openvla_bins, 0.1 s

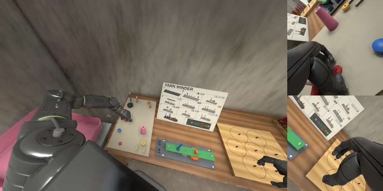R 494 308 380, 0 70 72, 8 -72 69, 48, tips 13 9 105, 20 70 105, 6 70 105, -9 34 55, -18 33 50. L -134 202 763, 1 70 72, -96 -19 19, 20, tips 14 -17 90, 14 -62 92, 5 -36 62, -8 -33 56, -18 -33 50. Base. Camera 699, 0 -70 -72

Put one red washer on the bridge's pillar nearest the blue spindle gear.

128 128 128 128 128 128 152 128 128 128 128 128 128 128 128 128 128 128 128 128 128 128 128 129 129 128 128 128 63 128 128 128 128 128 128 128 128 128 128 128 128 128 128 128 128 128 128
